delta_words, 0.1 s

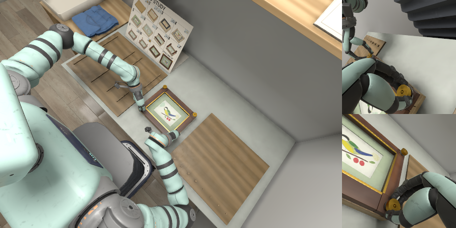R 71 815 178, -2 100 1, 87 1 49, 17, tips 13 24 104, 20 54 105, 5 53 105. L -98 816 344, 0 100 1, -49 -1 87, 16, tips 13 -25 104, 21 -53 105, 5 -54 106. Base. Camera 871, 8 93 35, 100 -8 0

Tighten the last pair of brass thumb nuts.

R away 1 tipnear 1 cw 22 tipright 1 close 15t502516495i498492498m500495498 L right 1 up 1 tipnear 1 cw 22 close 15t501485495i498508497m499510496 B500500500
